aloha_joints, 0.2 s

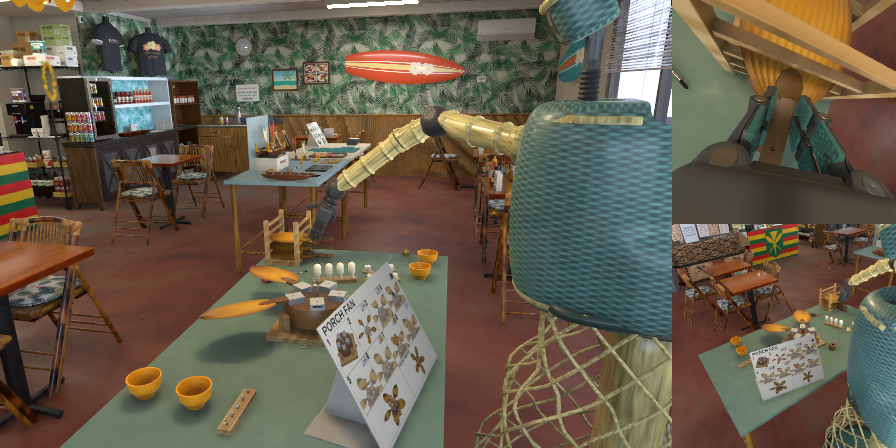R joints 105 35 28 64 -65 -28 9, 1000 -499 880, 44 -8 -89, 16 -97 16, 27. Torso joints 730. Base. Camera 141 1298 1491, 38 -88 -27, -92 -39 -2
[1.832, 0.606, 0.495, 1.116, -1.129, -0.485, 0.159, 0.24, 0.730, 0.000, 0.000, 0.000]

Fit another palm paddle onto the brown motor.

[1.864, 0.613, 0.462, 1.162, -1.146, -0.467, 0.193, 0.00, 0.730, 0.000, 0.000, 0.000]
